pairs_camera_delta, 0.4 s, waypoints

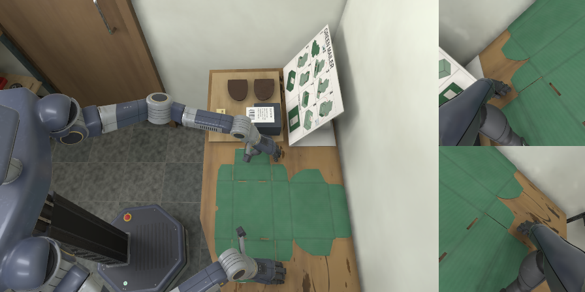R 138 425 1059, -7 45 89, 100 6 4, 96, tips 15 -27 113, 21 123 112, 4 124 112, -13 125 109, -29 119 90. L 173 48 1239, -7 45 89, -100 -7 -4, 96, tips 15 13 123, 21 -107 124, 4 -108 125, -12 -107 122, -28 -105 102. Base. Camera 2022, -8 -46 -89

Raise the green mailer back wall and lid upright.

R: position x=+1 y=+8 z=+16 rotation rx=+0.0 ry=+0.3 rz=-0.1 thumb thumb_x=+0 thumb_y=+3 thumb_z=+2 index index_x=+0 index_y=-3 index_z=+2 middle middle_x=+0 middle_y=-1 middle_z=+1 ring ring_x=+0 ring_y=+0 ring_z=+0 little little_x=+0 little_y=+2 little_z=-1 | L: position x=+1 y=+8 z=+16 rotation rx=+0.1 ry=+0.4 rz=-0.4 thumb thumb_x=+0 thumb_y=-1 thumb_z=+0 index index_x=+0 index_y=+1 index_z=+0 middle middle_x=+0 middle_y=+2 middle_z=+0 ring ring_x=+0 ring_y=+0 ring_z=+0 little little_x=+0 little_y=+0 little_z=+0 | base forward=+0 left=+0 turn_left=+0.0
